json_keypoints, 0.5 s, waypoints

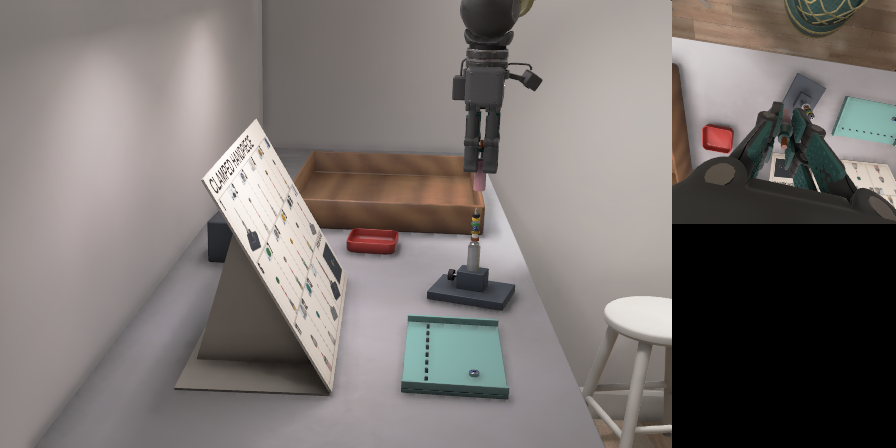R 567 -364 211, 0 0 -100, 42 91 0, 14. Camera 1080 918 497, -21 -94 -28, -98 21 2
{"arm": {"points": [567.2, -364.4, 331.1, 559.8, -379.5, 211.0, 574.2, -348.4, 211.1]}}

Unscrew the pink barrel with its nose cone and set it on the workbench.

{"arm": {"points": [548.8, -404.1, 318.4, 534.3, -406.3, 198.5, 562.9, -403.6, 198.4]}}
